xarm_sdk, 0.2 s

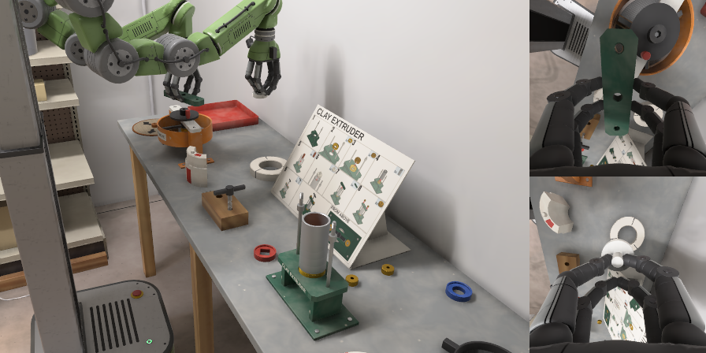R 565 -64 292, 0 0 -100, 97 24 0, 10, tips 19 -12 146, 18 13 146, -18 4 146, -18 -6 146. L 355 89 248, 0 1 -100, 88 48 0, 34, tips 18 25 146, 18 -25 147, -18 -25 146, -18 25 146. Base. Camera 17 -1422 756, 34 82 -46, 93 -37 2
right.set_servo_cartesian([565.3, -64.0, 292.2, 179.9, -0.2, 103.6])
right.set_gripper_position(65)
right.move_thumb(18.7, -12.5, 146.0)
right.move_index(18.4, 13.1, 145.5)
right.move_middle(-18.4, 4.0, 145.9)
right.move_ring(-18.4, -5.9, 145.8)
left.set_servo_cartesian([354.6, 88.8, 248.3, -180.0, -0.4, 118.7])
left.set_gripper_position(226)
left.move_thumb(18.0, 24.6, 146.5)
left.move_index(18.4, -25.0, 146.7)
left.move_middle(-18.4, -24.9, 146.4)
left.move_ring(-18.4, 24.8, 146.0)
base.move(0.0, 0.0, 0.0)

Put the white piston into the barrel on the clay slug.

right.set_servo_cartesian([567.5, -59.3, 291.3, 180.1, 0.1, 103.6])
right.set_gripper_position(0)
right.move_thumb(18.7, 6.3, 136.7)
right.move_index(18.4, -14.4, 131.6)
right.move_middle(-18.4, -23.1, 129.1)
right.move_ring(-18.4, 21.0, 129.9)
left.set_servo_cartesian([356.9, 93.3, 247.9, -179.7, -0.1, 118.8])
left.set_gripper_position(126)
left.move_thumb(18.0, 0.8, 137.0)
left.move_index(18.4, 8.6, 132.0)
left.move_middle(-18.4, 7.1, 133.3)
left.move_ring(-18.4, -6.7, 132.7)
base.move(-1.6, -5.4, -0.4)
